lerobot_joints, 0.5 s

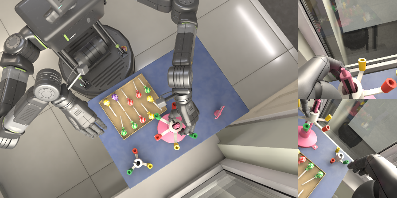R joints 118 45 -57 116 -99 111 -115, 470 -183 1030, 0 0 -100, 100 0 0, 96, tips 15 -12 123, 21 106 124, 4 106 125, -13 107 122, -28 104 102. L joints 112 22 -76 73 74 -69 62, 690 21 961, 1 -41 -91, -100 -2 -1, 40, tips 16 -18 124, 24 -74 125, 6 -73 125, -10 -43 56, -22 -42 51. Torso joints 129. Camera 667 -87 1899, -13 10 -99, 67 74 -1
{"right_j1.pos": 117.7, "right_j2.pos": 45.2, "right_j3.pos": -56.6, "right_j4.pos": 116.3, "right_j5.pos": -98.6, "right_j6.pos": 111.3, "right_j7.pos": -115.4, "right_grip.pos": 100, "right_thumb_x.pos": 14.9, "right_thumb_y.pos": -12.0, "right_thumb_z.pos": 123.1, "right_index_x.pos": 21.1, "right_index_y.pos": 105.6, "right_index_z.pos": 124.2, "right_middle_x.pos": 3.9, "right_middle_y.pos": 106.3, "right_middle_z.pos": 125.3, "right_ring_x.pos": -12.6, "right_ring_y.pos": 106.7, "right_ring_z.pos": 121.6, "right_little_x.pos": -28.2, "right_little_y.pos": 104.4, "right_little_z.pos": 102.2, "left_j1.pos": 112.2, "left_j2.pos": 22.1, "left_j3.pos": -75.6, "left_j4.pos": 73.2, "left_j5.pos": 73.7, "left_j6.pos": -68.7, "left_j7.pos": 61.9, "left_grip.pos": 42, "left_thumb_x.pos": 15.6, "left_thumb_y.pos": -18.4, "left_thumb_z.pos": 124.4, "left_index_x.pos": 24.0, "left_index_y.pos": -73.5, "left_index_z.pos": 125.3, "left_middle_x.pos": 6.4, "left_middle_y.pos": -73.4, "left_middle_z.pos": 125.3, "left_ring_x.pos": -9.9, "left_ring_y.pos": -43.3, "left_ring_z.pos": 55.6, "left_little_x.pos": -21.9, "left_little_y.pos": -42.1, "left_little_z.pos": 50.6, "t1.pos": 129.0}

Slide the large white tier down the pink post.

{"right_j1.pos": 118.0, "right_j2.pos": 45.1, "right_j3.pos": -56.4, "right_j4.pos": 116.2, "right_j5.pos": -98.4, "right_j6.pos": 111.6, "right_j7.pos": -115.3, "right_grip.pos": 100, "right_thumb_x.pos": 14.9, "right_thumb_y.pos": -12.0, "right_thumb_z.pos": 123.1, "right_index_x.pos": 21.1, "right_index_y.pos": 105.6, "right_index_z.pos": 124.3, "right_middle_x.pos": 3.9, "right_middle_y.pos": 106.3, "right_middle_z.pos": 125.3, "right_ring_x.pos": -12.6, "right_ring_y.pos": 106.7, "right_ring_z.pos": 121.6, "right_little_x.pos": -28.2, "right_little_y.pos": 104.3, "right_little_z.pos": 102.2, "left_j1.pos": 107.0, "left_j2.pos": 24.3, "left_j3.pos": -79.2, "left_j4.pos": 77.9, "left_j5.pos": 69.6, "left_j6.pos": -63.1, "left_j7.pos": 65.6, "left_grip.pos": 26, "left_thumb_x.pos": 17.8, "left_thumb_y.pos": -40.7, "left_thumb_z.pos": 119.2, "left_index_x.pos": 22.5, "left_index_y.pos": -62.4, "left_index_z.pos": 123.2, "left_middle_x.pos": 6.3, "left_middle_y.pos": -63.2, "left_middle_z.pos": 122.1, "left_ring_x.pos": -10.1, "left_ring_y.pos": -43.5, "left_ring_z.pos": 55.4, "left_little_x.pos": -21.5, "left_little_y.pos": -42.1, "left_little_z.pos": 50.5, "t1.pos": 127.6}
